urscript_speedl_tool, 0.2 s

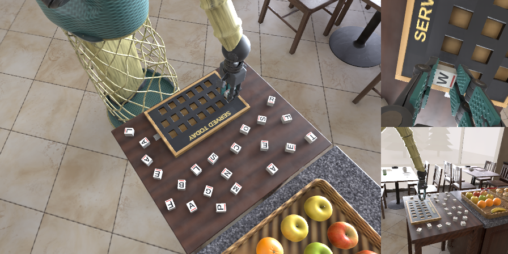R 112 835 584, 0 100 0, -57 0 82, 29. Base. Camera 1768, -4 89 46, 100 4 0

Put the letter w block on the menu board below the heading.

speedl(in_tool([-0.003, -0.001, 0.018, 0.00, -0.02, 0.02]), a=5)
rq_move(206)
set_base([0.000, 0.000, 0.00])
